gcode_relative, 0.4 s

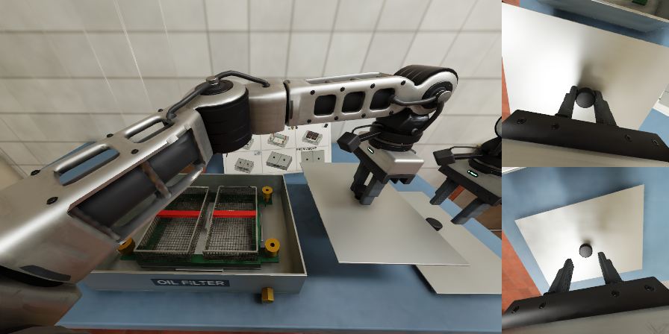R 521 -325 90, 0 0 -100, 95 31 0, 46. L 454 -115 140, 0 0 -100, 95 30 0, 31. Base. Head 19 36. Camera 123 28 400, 77 26 -58, 32 -95 0

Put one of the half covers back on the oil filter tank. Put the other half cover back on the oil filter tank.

T1 G91 G1 X1.2 Y0.3 Z-33.6
T2 G91 G1 X0.0 Y0.0 Z0.0 A0.0 B0.0 C0.0 S21.3
